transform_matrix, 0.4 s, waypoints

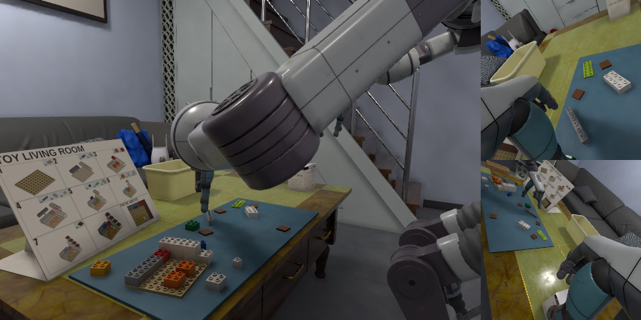R 543 -459 276, 0 0 -100, 70 71 0, 50, tips 22 23 153, 30 93 155, 6 93 154. L 719 151 90, 0 -1 -100, -66 75 0, 77, tips 21 8 153, 22 -124 155, 9 -54 93. Camera 105 865 369, 55 -82 -16, -83 -56 1
right matrix: -0.711 0.703 0.002 0.543 0.703 0.711 0.001 -0.459 -0.001 0.002 -1.000 0.276; gripper: 0.050; thumb: 0.022 0.023 0.153; index: 0.030 0.093 0.155; middle: 0.006 0.093 0.154
left matrix: -0.750 -0.662 -0.002 0.719 -0.662 0.750 -0.007 0.151 0.006 -0.004 -1.000 0.090; gripper: 0.077; thumb: 0.021 0.008 0.153; index: 0.022 -0.124 0.155; middle: 0.009 -0.054 0.093

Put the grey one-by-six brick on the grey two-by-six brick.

right matrix: -0.711 0.703 0.004 0.543 0.703 0.711 0.001 -0.458 -0.001 0.003 -1.000 0.276; middle: 0.006 0.094 0.155
left matrix: -0.710 -0.704 0.011 0.731 -0.704 0.710 -0.009 0.121 -0.002 -0.014 -1.000 0.069; gripper: 0.078; thumb: 0.022 0.008 0.153; middle: 0.008 -0.054 0.093
